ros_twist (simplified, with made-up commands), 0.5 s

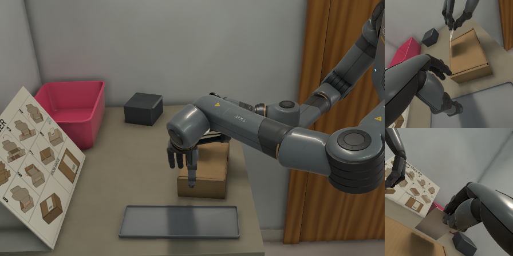R 572 9 947, 77 0 -64, 64 1 77, 0, tips 16 40 123, 24 52 124, 6 52 125, -12 46 120. L 598 205 918, 0 0 -100, -39 92 0, 68, tips 17 -4 124, 27 -89 125, 6 -89 125, -16 -90 121. Base. Camera 393 1103 1577, 18 -85 -50, -98 -19 -3

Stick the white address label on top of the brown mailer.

right_twist: {linear: {x: -0.025, y: -0.003, z: -0.070}, angular: {x: -0.01, y: 0.46, z: 0.00}}
right_gripper: {position: 0.000}
right_thumb: {thumb_x: 0.000, thumb_y: 0.000, thumb_z: 0.000}
right_index: {index_x: 0.000, index_y: 0.000, index_z: 0.000}
right_middle: {middle_x: 0.000, middle_y: 0.000, middle_z: 0.000}
right_ring: {ring_x: 0.000, ring_y: 0.000, ring_z: 0.000}
left_twist: {linear: {x: 0.000, y: 0.000, z: 0.000}, angular: {x: 0.00, y: 0.00, z: 0.00}}
left_gripper: {position: 0.068}
left_thumb: {thumb_x: 0.000, thumb_y: 0.000, thumb_z: 0.000}
left_index: {index_x: 0.000, index_y: 0.000, index_z: 0.000}
left_middle: {middle_x: 0.000, middle_y: 0.000, middle_z: 0.000}
left_ring: {ring_x: 0.000, ring_y: 0.000, ring_z: 0.000}
cmd_vel: {linear: {x: 0.000, y: 0.000}, angular: {z: 0.000}}
